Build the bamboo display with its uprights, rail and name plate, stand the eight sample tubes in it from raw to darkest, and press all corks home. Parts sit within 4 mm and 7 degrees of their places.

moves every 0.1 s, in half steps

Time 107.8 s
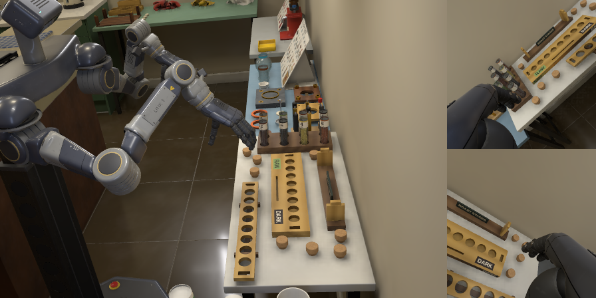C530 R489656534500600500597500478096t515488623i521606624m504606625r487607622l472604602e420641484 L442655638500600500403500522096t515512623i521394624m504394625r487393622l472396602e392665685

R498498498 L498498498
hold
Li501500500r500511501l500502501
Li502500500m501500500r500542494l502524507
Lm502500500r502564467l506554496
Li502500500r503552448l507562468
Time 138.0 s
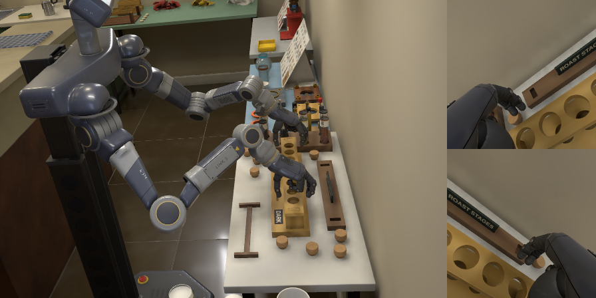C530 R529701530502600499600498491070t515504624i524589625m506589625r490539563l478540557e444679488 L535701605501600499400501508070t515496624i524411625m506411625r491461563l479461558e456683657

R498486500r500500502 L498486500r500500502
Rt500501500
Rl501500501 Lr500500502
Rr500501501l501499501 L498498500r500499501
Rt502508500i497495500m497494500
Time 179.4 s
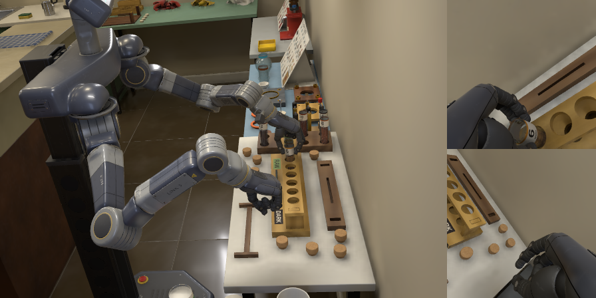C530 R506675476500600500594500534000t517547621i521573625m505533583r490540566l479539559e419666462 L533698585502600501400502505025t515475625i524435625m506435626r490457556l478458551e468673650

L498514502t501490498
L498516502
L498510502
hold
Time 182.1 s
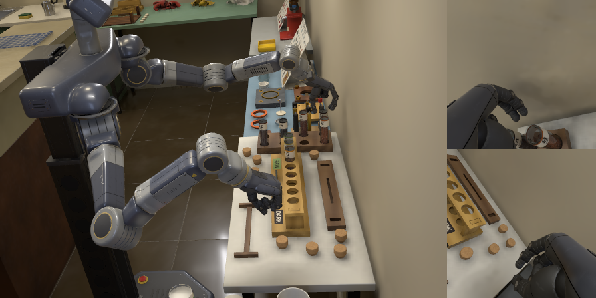C530 R506675477500600500594500534000t517547621i521573625m505533583r490540566l479539559e419666462 L570687634500600500404500473048t515485625i524422625m506422626r490460566l479461560e474656657

L510516516
hold
hold
hold
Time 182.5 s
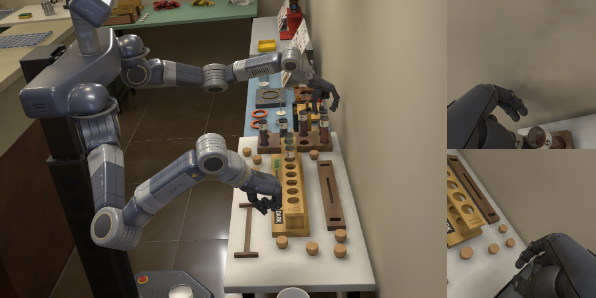C530 R506675477500600500594500534000t517547621i521573625m505533583r490540566l479539559e419666462 L571688635500600500404501473048t515485625i524422625m506422626r490460566l479461560e474656657

hold
hold
L496500500
L496500498
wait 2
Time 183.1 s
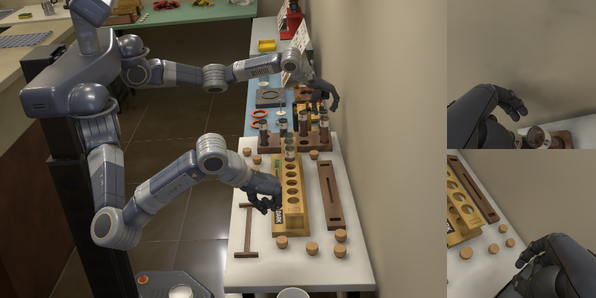C530 R506675477500600500594500534000t517547621i521573625m505533583r490540566l479539559e419666462 L571688634501600500404501473048t515485625i524422625m506422626r490460566l479461560e474656657

hold
L498516502t500495500i500505500m500506500
L498536502
L498546502t500495500i500505500m500506500
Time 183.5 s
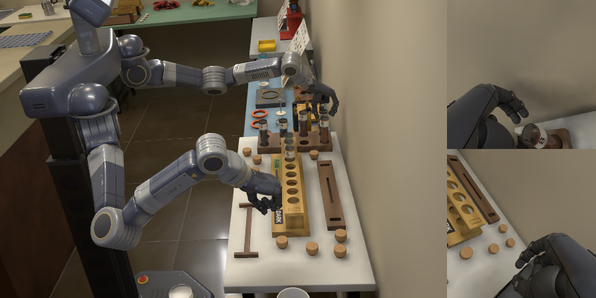C530 R506675477500600500594500534000t517547621i521573625m505533583r490540566l479539559e419666462 L571692634500600500404500473041t515481625i524426625m506426626r490460566l479461560e473658656

L498546500t500495499i500505500m500506499
L496538502500500502500t499495499i500505500m500506499
L498524502t499496500i500505500m500506500
L498512502t500497500i500505500m500505500
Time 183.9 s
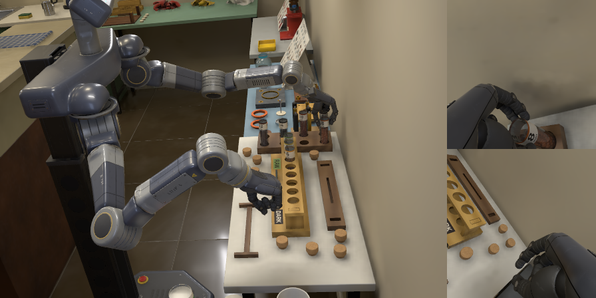C530 R506675477500600500594500534000t517547621i521573625m505533583r490540566l479539559e419666462 L571701634499600500404499473029t515476624i524432625m506433625r490460566l479461560e472661655

Lt500497500i500505500m500505500
Lt500501500i500505500m500499500
Lt500497500i500501500m500501500
Lt501492498i499501499m500503498r500500499l500500499
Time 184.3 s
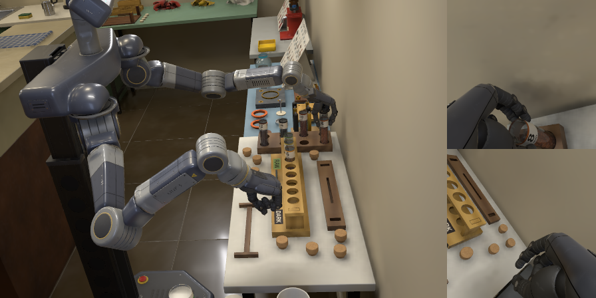C530 R506675477500600500594500534000t517547621i521573625m505533583r490540566l479539559e419666462 L571701634500600500404500473027t515477625i524434626m506434626r490460566l479461560e472662655

L498494500t501490498i499502499m500505498r500500497l500500497
L498468500t501493499m500504499
L496438498500500498500t500493499m500504499r500500497
L484418484500500496500r500500497l501499498e508472510
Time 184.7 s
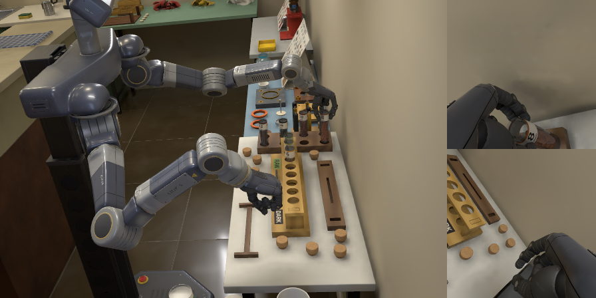C530 R506675477500600500594500534000t517547621i521573625m505533583r490540566l479539559e419666462 L571692634500600500404500473026t515475624i524434625m507435625r490460562l479461557e473660656

L471412465502500494500t500492498l501499498e506476510
L455426443502500494500i499504499r500500497l501499498e504490500
L445444427502500494500t500491498i499505499m500505498r500500497l500500498e504500490
L440458417502500494500t500490498l500500498e504502486
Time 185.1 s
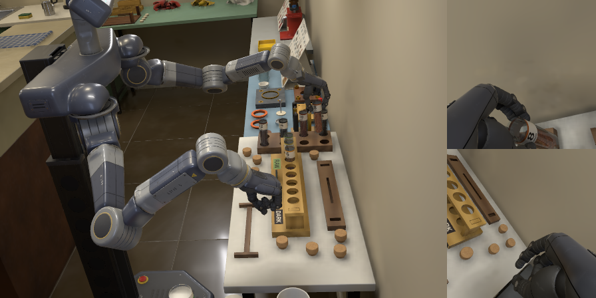C530 R506675477500600500594500534000t517547621i521573625m505533583r490540566l479539559e419666462 L561677620506600502404506473025t515475624i523434625m507435625r490460559l479460554e473657657

L438464413500500496500m499506498r500499497l500500498
L438464413500500496500l500499498
L438464415502500494500
L438464415502500494500
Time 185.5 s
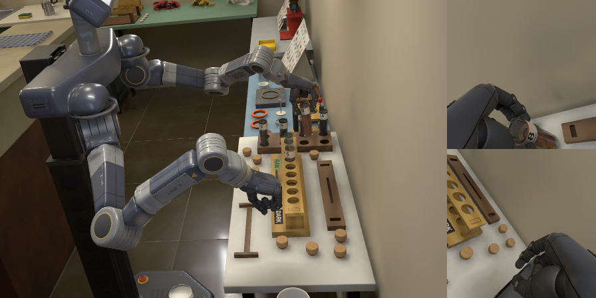C530 R506675477500600500594500534000t517547621i521573625m505533583r490540566l479539559e419666462 L548670601511599503404511473025t515475624i523434625m506435625r490459557l479459552e475657651

L438464415502500496500r499499499l500499499e519480454
L438464415502500496500
L438466417502500494500
L439480419502500494500
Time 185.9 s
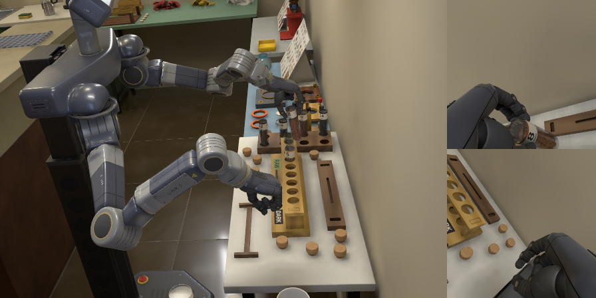C530 R506675476500600500594500534000t517547621i521573625m505533583r490540566l479539559e419666462 L535662582515599505405516473025t515475624i523434625m506435625r490458556l478458551e479654640

L445504427500500496500
L461542449500500496500e495520470
L476572474502502494500e486538494
L490570492e484540506
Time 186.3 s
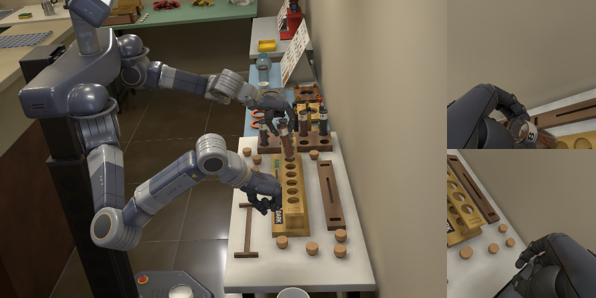C530 R506675476500600500594500534000t517547621i521573625m505533583r490540566l479539559e419666462 L527673572519598506405520474025t515475624i523434625m506435625r490458556l478458551e478658633

L496554502500500498500e488530508
L498528504
hold
hold
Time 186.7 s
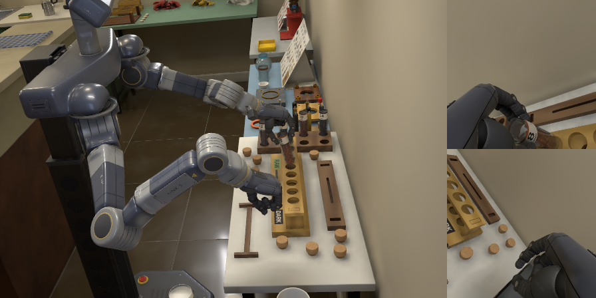C530 R506675477500600500594500534000t517547621i521573625m505533583r490540566l479539559e419666462 L528679572520598506406521474025t515475624i523434625m506435625r490458556l478458551e476662634

hold
L498498502
hold
Lt499490497m501505498r500499500
L498498504
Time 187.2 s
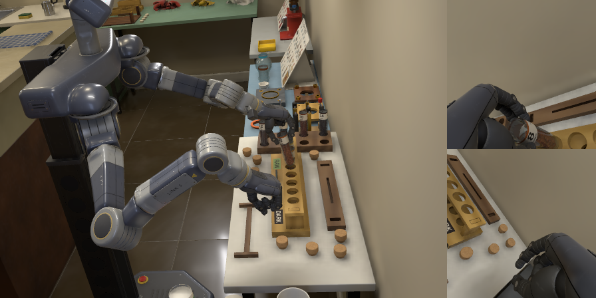C530 R506675477500600500594500534000t517547621i521573625m505533583r490540566l479539559e419666462 L528679572520598506406520474025t515475624i523434625m506435625r490458556l478458551e476662634

hold
hold
hold
L498504502498500498500
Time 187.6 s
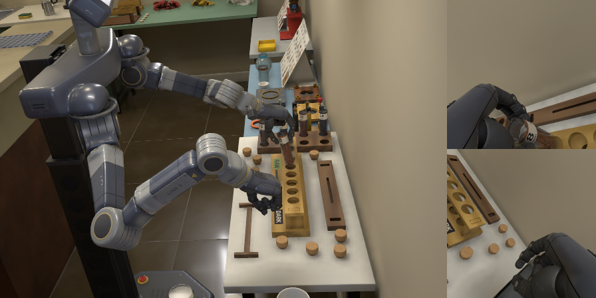C530 R506675476500600500594500534000t517547621i521573625m505533583r490540566l479539559e419666462 L528678572520598506406520474025t514475624i523434625m507435625r490457556l478458551e476662634

L498508500496500496500
L496508502
L496506504
L496504502
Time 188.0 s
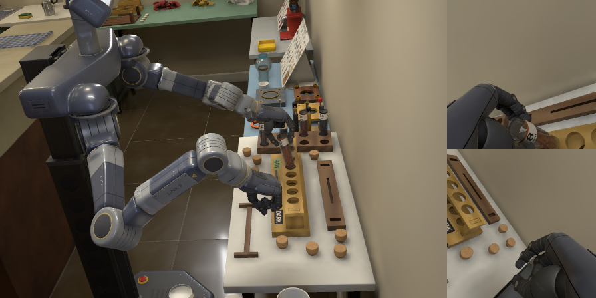C530 R506675477500600500594500534000t517547621i521573625m505533583r490540566l479539559e419666462 L527680572521598504406522474025t514475624i523434625m507435625r490457556l478458551e476664635

L494502500
L498502502500500504500t501490498
L506508504498500508500
L516518508496500516500
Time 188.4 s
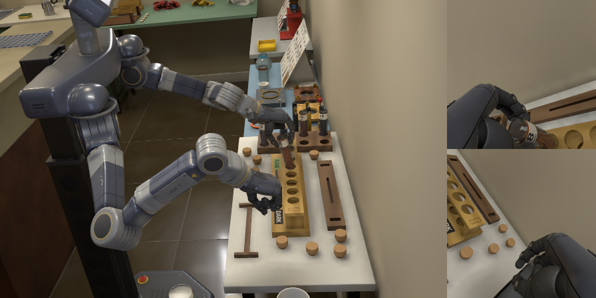C530 R506675476500600500594500534000t517547621i521573625m505533583r490540566l479539559e419666462 L528682572518598504405519474025t514475624i523434625m507435625r490457556l478458551e475664635

L524530510494500524500
L524542508494500522500
L518552506494500516500
L508546504496500508500
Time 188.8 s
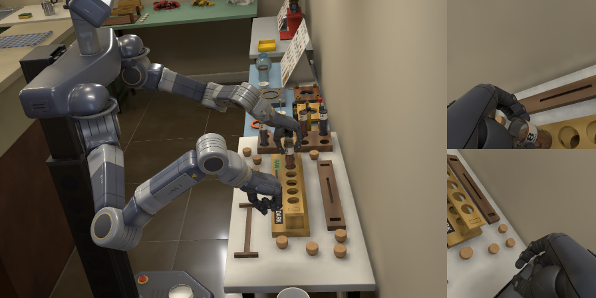C530 R506675477500600500594500534000t517547621i521573625m505533583r490540566l479539559e419666462 L532691573503600499404502473025t514475624i523434625m507435625r490457556l478458551e474666634

L500532504e494508506
L498520504500500500500
L498512502
L498508502
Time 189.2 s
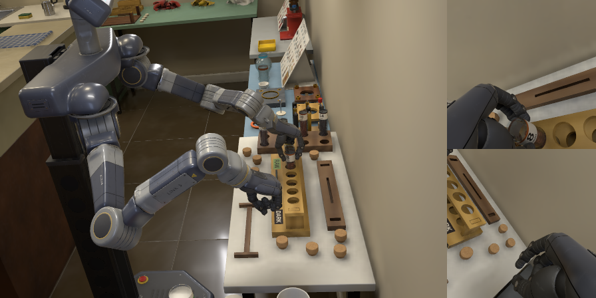C530 R506675477500600500594500534000t517547621i521573625m505533583r490540566l479539559e418666462 L533697573501600499404501473025t514475624i523434625m507435625r490457556l478458551e473668635

L498508502t502490498m499505498
L498512502
L498516502
L498510502
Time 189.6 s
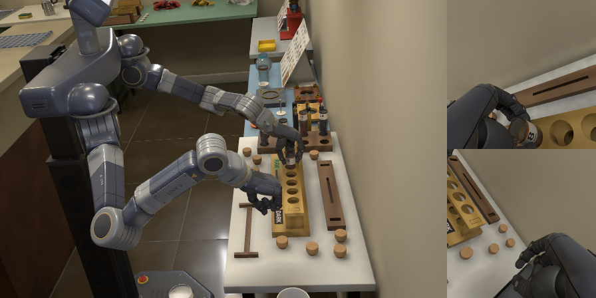C530 R506675476500600500594500534000t517547621i521573625m505533583r490540566l479539559e419666462 L533700573501600499404501473025t515475624i523434625m506435625r490457556l478458551e472669635

L498502502
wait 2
Lt500495499i500503499m500502499
Lt500499500i500501500m500501500
Lt500502500i500498500m500498500
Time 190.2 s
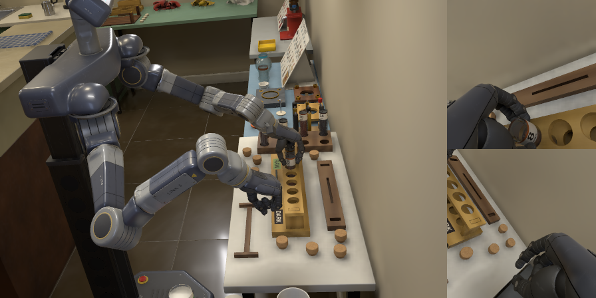C530 R506675476500600500594500534000t517547621i521573625m505533583r490540566l479539559e419666462 L533700573501600499404501473027t515476624i524434626m506435625r490457556l478458551e472669635

L498496502t500503500i500497500m500497500
Lt500504500i500496500m500496500
L498492502t500507500i500491500m500490500r500501502l500501501
L498470502i500490500m500490500r500503503l501502505
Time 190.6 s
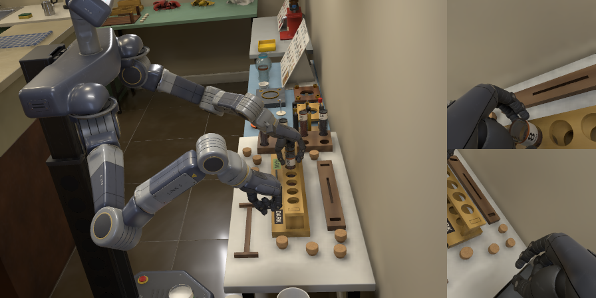C530 R506675476500600500594500534000t517547621i521573625m505533583r490540566l479539559e419666462 L533699573501600499404501473039t515481624i524427626m506427625r490458557l478458552e472669635

L498444504t500505500r500502506l500501503
L498424506r500501504l501502505
L500418512r500500503l500501504e522458500
L507426538r500500502
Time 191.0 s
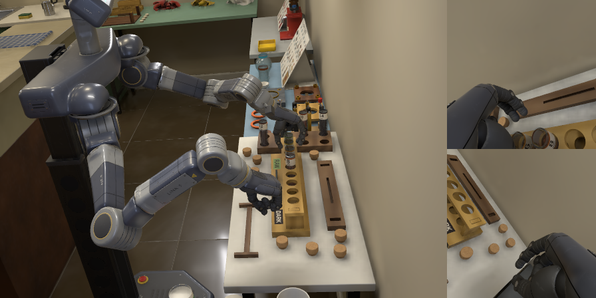C530 R506675476500600500594500534000t517547621i521573625m505533583r490540566l479539559e419666462 L533683575502600499404501473048t515485624i524421625m506422625r490460562l478461557e476663635

L517442566r500500502
L522472586r500500502l501500501
L524498598r500500502l501500501
L526510602r500500502e479512566
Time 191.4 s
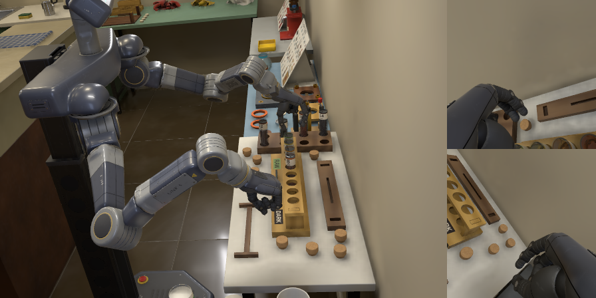C530 R506675477500600500594500534000t517547621i521573625m505533583r490540566l479539559e419666462 L538678594501600499404501473048t515485624i524421625m506422625r490460565l479461559e475662646

L526514600e477508564
L526514600
L524514600500500500500
L524512600
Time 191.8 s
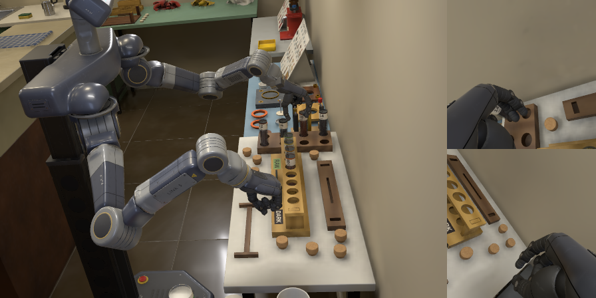C530 R506675477500600500594500534000t517547621i521573625m505533583r490540566l479539559e418666462 L544681616501600499404501473048t515485624i524421625m506422625r490460565l479461559e469664659

L526512600502500500500
L526512602e477500542
L526512600500500500500e479496540
L524512596e481496532
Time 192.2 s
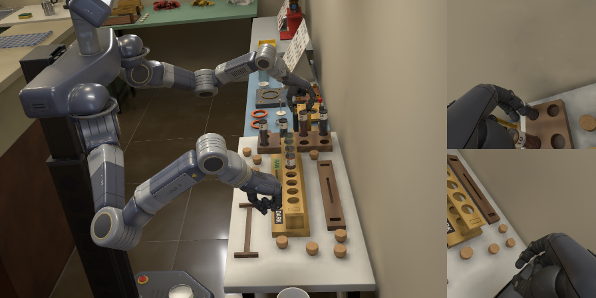C530 R506675477500600500594500534000t517547621i521573625m505533583r490540566l479539559e419666462 L551684639500600499404500473048t515485624i524421625m506422625r490460565l479461559e464665669

L522514588
L515518566
L507522542
L504514520
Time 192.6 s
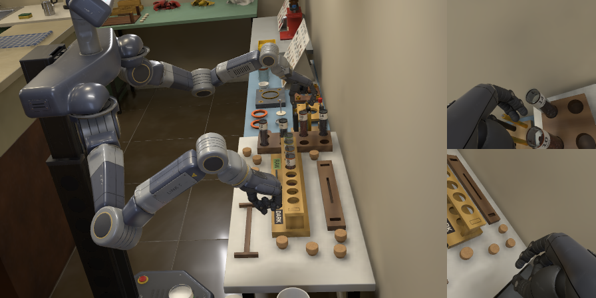C530 R506675477500600500594500534000t517547621i521573625m505533583r490540566l479539559e419666462 L554689652500600499404500473048t515485624i524421625m506422625r490460566l479461559e460666672

hold
hold
hold
hold
hold
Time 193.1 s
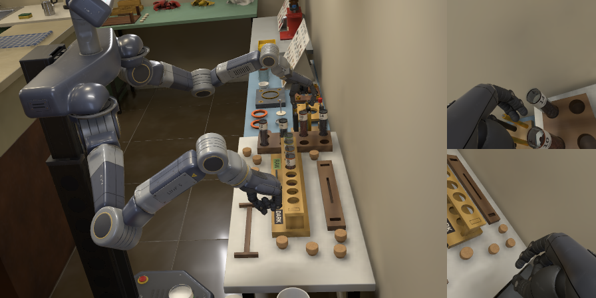C530 R506675477500600500594500534000t517547621i521573625m505533583r490540566l479539559e419666462 L554689652501600500404500473048t515485624i524421625m506422625r490460566l479461559e460666672

L496498498
hold
hold
hold
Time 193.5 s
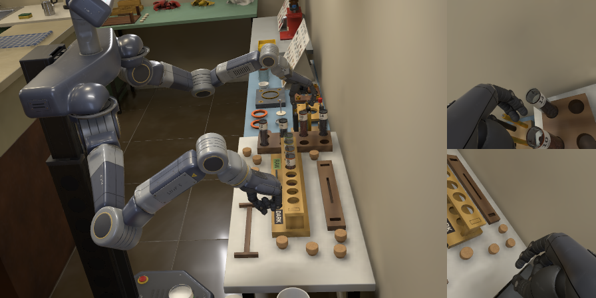C530 R506675477500600500594500534000t517547621i521573625m505533583r490540566l479539559e419666462 L554689651501600500404501473048t515485624i524421625m506422625r490460566l479461559e460666672

L498518502t500495500i500505500m500505500
L498536502500500502500
L498544502i500505500m500505500
L498544500t500496500i500505500m500505500
